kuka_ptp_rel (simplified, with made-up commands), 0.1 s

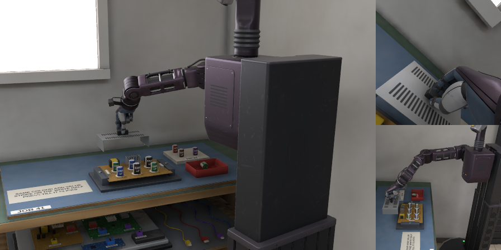R joints 87 2 -101 60 55 -68 79, 642 54 150, 2 -1 -100, 99 -17 2, 7, tips 13 29 104, 20 49 105, 5 49 105, -8 32 50, -18 33 44. Torso joints 735. Base. Camera -791 756 566, 80 -55 -24, -57 -82 1

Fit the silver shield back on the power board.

PTP_REL {A1 2.19, A2 1.27, A3 -1.16, A4 6.69, A5 0.29, A6 -2.46, A7 4.60}
GRIP(0.0)
SET_torso({t1 -6.7})
